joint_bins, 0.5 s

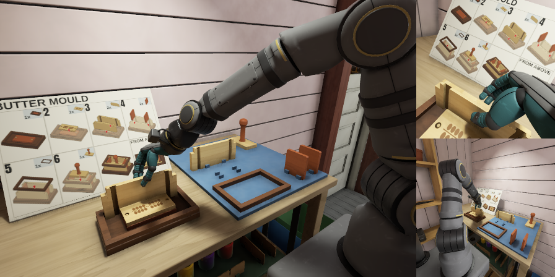R joints -53 17 -21 111 36 10 8, 470 315 93, -3 46 -89, 100 6 0, 24, tips 13 21 104, 17 58 105, 3 58 105. Torso joints 587. Base. Camera -24 450 382, 78 -52 -35, -56 -83 0

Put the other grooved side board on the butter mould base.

103 117 74 116 59 169 158 84 128 127 128 128 129 128 128 130 128 128 128 128 128
